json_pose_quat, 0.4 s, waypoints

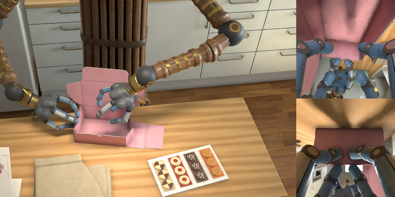R 586 -103 928, 2 86 -51, -70 38 60, 29, tips 0 -25 179, 24 0 179, -1 24 178, -25 1 178. L 591 46 1001, -2 -57 -82, 61 65 -46, 74, tips 0 47 179, 46 0 179, 0 -47 179, -46 0 179. Base. Camera 1837 226 2365, -70 0 -71, -5 100 5
{"right": {"position": [0.586, -0.103, 0.928], "rotation": [0.196, -0.324, 0.807, 0.454], "gripper": 0.029, "thumb": [0.000, -0.025, 0.179], "index": [0.024, 0.000, 0.179], "middle": [-0.001, 0.024, 0.178], "ring": [-0.025, 0.001, 0.178]}, "left": {"position": [0.591, 0.046, 1.001], "rotation": [0.086, 0.311, 0.903, -0.284], "gripper": 0.074, "thumb": [0.000, 0.047, 0.179], "index": [0.046, 0.000, 0.179], "middle": [0.000, -0.047, 0.179], "ring": [-0.046, 0.000, 0.179]}, "base": [0.000, 0.000, 0.000]}

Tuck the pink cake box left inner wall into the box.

{"right": {"position": [0.586, -0.102, 0.921], "rotation": [0.193, -0.324, 0.810, 0.450], "gripper": 0.025, "thumb": [0.000, -0.025, 0.178], "middle": [0.005, 0.019, 0.178], "ring": [-0.023, -0.005, 0.178]}, "left": {"position": [0.600, 0.068, 1.003], "rotation": [0.064, 0.198, 0.901, -0.380], "gripper": 0.078, "thumb": [0.000, 0.048, 0.179], "index": [0.048, 0.000, 0.179], "middle": [0.000, -0.049, 0.179], "ring": [-0.048, 0.000, 0.179]}}
